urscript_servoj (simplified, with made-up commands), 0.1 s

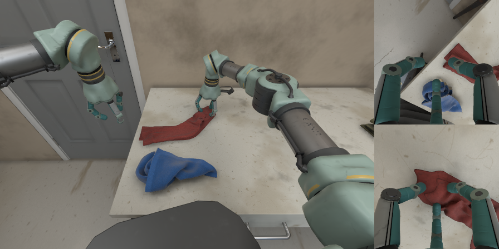R joints 91 23 -97 40 -116 99 37, 684 -282 799, 7 -1 -100, -64 77 -5, 45, tips 0 -31 146, 26 15 146, -27 16 147. L joints 106 25 -95 85 -115 103 -3, 584 108 930, 17 -5 -98, 85 -50 17, 50, tips 0 33 147, 29 -17 147, -28 -17 146. Torso joints 229. Base. Head -15 42. Camera 108 -22 1271, 71 -19 -67, -26 -97 0
right: servoj([1.5847, 0.3964, -1.6993, 0.6902, -2.0264, 1.7259, 0.6430])
right: rq_move(174)
right: set_thumb([0.000, -0.031, 0.146])
right: set_index([0.026, 0.015, 0.146])
right: set_middle([-0.027, 0.016, 0.147])
left: servoj([1.8456, 0.4325, -1.6619, 1.4767, -2.0150, 1.8011, -0.0552])
left: rq_move(165)
left: set_thumb([0.000, 0.033, 0.147])
left: set_index([0.029, -0.017, 0.147])
left: set_middle([-0.028, -0.017, 0.146])
set_torso([0.229])
set_base([0.000, 0.000, 0.0000])
set_head([-0.2625, 0.7325])

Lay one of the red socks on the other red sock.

right: servoj([1.5763, 0.3284, -1.7165, 0.5309, -2.0042, 1.7761, 0.5268])
right: rq_move(171)
right: set_thumb([0.000, -0.031, 0.147])
right: set_index([0.027, 0.015, 0.147])
left: servoj([1.8454, 0.4322, -1.6621, 1.4753, -2.0148, 1.8010, -0.0562])
left: rq_move(164)
left: set_thumb([0.000, 0.033, 0.146])
set_base([0.000, 0.000, -0.0001])
